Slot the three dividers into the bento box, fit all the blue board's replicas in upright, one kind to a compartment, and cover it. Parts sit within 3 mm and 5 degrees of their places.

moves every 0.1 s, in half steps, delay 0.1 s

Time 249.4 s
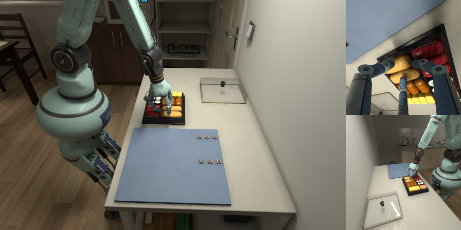C538 R492645447521598499454510588044t500470646i526515647m474515647e440506456

R498500501
hold
R496500499
hold
hold
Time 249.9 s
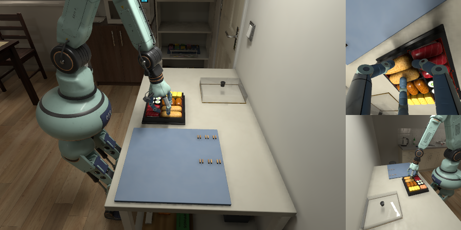C538 R492645447521598499454510588044t500470646i526515647m474515647e440506456

hold
R500498500
R502494499
R502486499
R498480501
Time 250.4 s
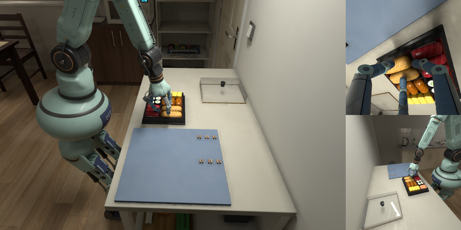C538 R492644447521598499454510588044t500470646i526515647m474515647e440506456

R485480506
R472484510498496501500
R464486512496478509500
R464484512495460518500
R465486509494448522500
